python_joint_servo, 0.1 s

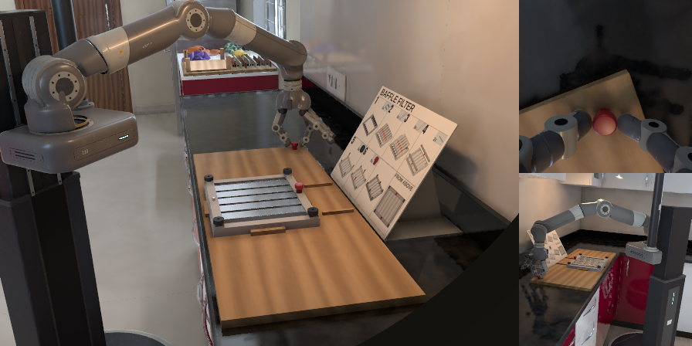R joints -70 67 -3 49 -19 73 32, 340 694 48, 3 1 -100, 96 27 3, 23, tips 0 -25 175, 30 122 160, 0 21 178, -30 124 157. Torso joints 814. Base. Camera 1110 -828 586, -48 80 -36, 86 50 -3
arm.servo_j([-1.220, 1.171, -0.055, 0.861, -0.328, 1.279, 0.556])
arm.gripper.move(0.023)
arm.move_thumb(0.000, -0.025, 0.175)
arm.move_index(0.030, 0.122, 0.160)
arm.move_middle(0.000, 0.021, 0.178)
arm.move_ring(-0.030, 0.124, 0.157)
torso.move(0.814)
base.move(0.000, 0.000, 0.000)

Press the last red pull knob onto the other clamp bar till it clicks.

arm.gripper.move(0.016)
arm.move_thumb(0.000, -0.022, 0.175)
arm.move_index(0.030, 0.125, 0.157)
arm.move_middle(0.000, 0.018, 0.178)
